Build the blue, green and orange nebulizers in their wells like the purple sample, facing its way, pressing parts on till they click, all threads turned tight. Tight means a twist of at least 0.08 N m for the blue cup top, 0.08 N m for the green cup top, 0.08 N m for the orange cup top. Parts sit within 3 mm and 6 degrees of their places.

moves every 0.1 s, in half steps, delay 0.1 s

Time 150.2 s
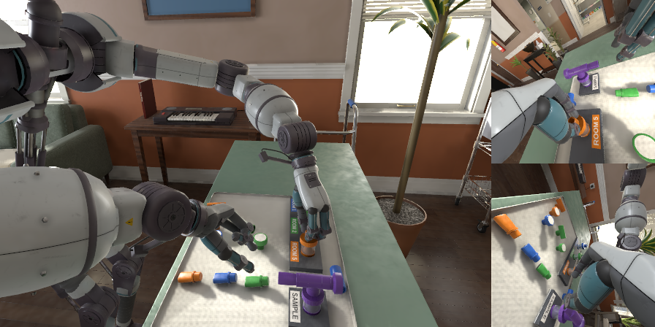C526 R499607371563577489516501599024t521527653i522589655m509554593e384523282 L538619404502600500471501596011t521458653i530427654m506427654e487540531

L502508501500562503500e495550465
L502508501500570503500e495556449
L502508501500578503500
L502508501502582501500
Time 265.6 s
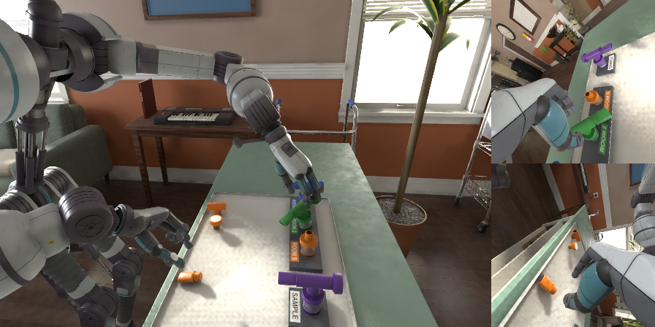C526 R459620388563577490515500599025t521527653i522589655m509554592e329582306 L536604427525595516443502582045t521476653i530412654m506411654e482533552

Lt500498500i500499500m500499500
Lm500499500
hold
hold
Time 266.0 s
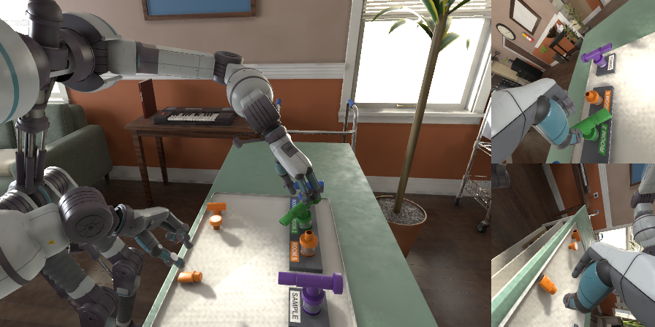C526 R459620388563577490515500599025t521527653i522589655m509554592e329582306 L536604427525595516443502582040t521472653i530412654m506411654e482533552

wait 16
L500502500
L500506500
L502512501
L503524503
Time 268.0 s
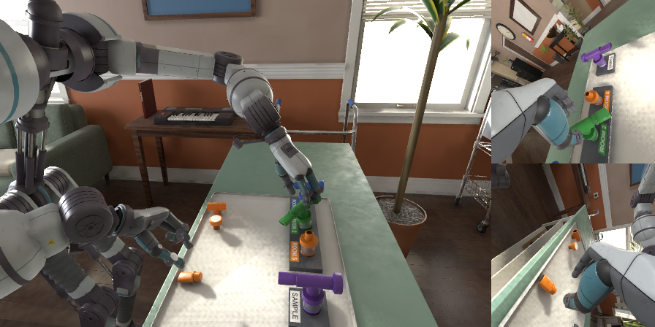C526 R459620388563577490515500599025t521527653i522589655m509554592e329582306 L536605427525596516443502582042t521473653i530411654m506411654e482533552

L506534502500500497500e498512499
L506542502
L503542503
L503534503
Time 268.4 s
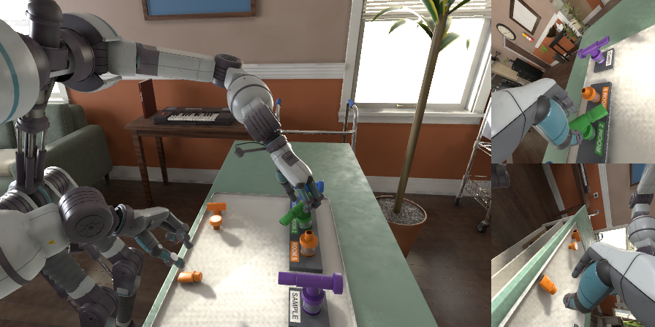C526 R459620388563577490515500599025t521527653i522589655m509554592e329582306 L537612428526595515443502582042t521473653i530411654m506411654e482536551

L503520503
L502508501
hold
hold
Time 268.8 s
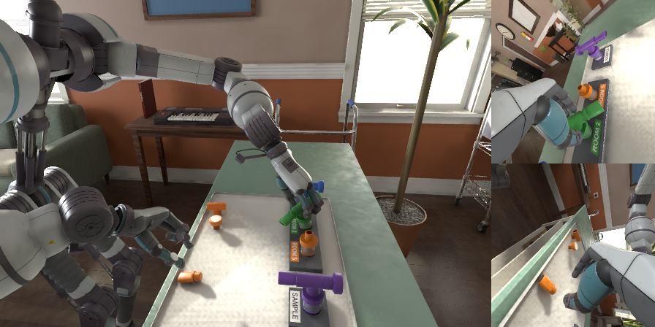C526 R459620388563577490515500599025t521527653i522589655m509554592e329582306 L537616428526595515443502582042t521473653i530411654m506411654e481539551

L500500500t500498500i500501500m500501500
Lt500494500i500504500m500504500
hold
Lt500495500i500505500m500504500
Lt500496500i500504500m500504500
Lt500496500i500504500m500504500
